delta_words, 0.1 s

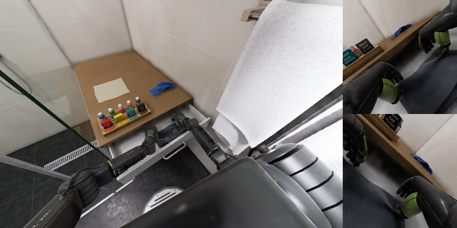R 29 711 508, -12 96 26, -53 -28 80, 27, tips 15 26 124, 21 68 125, 4 67 125, -13 67 122, -28 67 109. L -108 711 411, 8 94 33, 22 30 -93, 27, tips 15 -26 125, 21 -68 125, 4 -68 125, -12 -67 122, -28 -69 110. Base. Head -25 50. Camera 1440, 0 77 64, 100 0 0

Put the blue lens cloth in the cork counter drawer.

R right 0 close 1t500500500i500499500m500500500r500500500l500503499 L close 1t500500500i500501500m500500500r500499500l500500500 B500500500 E499500
